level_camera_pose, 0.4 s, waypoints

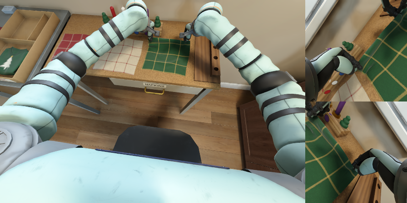R 162 438 474, 0 100 2, -5 -2 100, 0, tips 11 44 100, 17 48 104, 3 50 104. L -22 439 497, 0 100 2, -29 2 -96, 0, tips 10 -42 101, 17 -33 102, 4 -50 104. Base. Head 7 59. Camera 1259, -3 95 31, 100 3 0
R540609368500600502495498600000t500500500i500500500m500500500 L494610374500600502471502404000t500500500i500500500m500500500 B500500500 E500500

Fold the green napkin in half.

R540604363499600509495491599000t504514492i499486494m501495498 L494604370503600508471509405000t506484492i498511494m500507498
